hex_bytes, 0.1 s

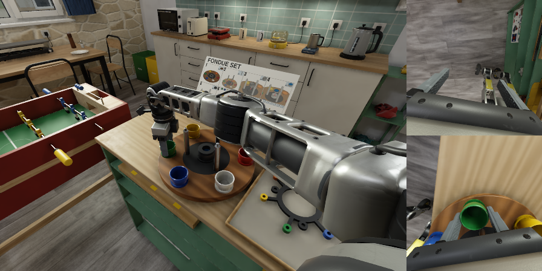R -129 451 525, -1 100 1, 13 0 99, 57. L -436 221 -33, 0 100 0, 82 0 57, 110. Base. Head -34 37. Camera 507, 0 61 80, 100 0 0

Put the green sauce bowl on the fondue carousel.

8008008008008008005B9800800800800800800000800800800800800
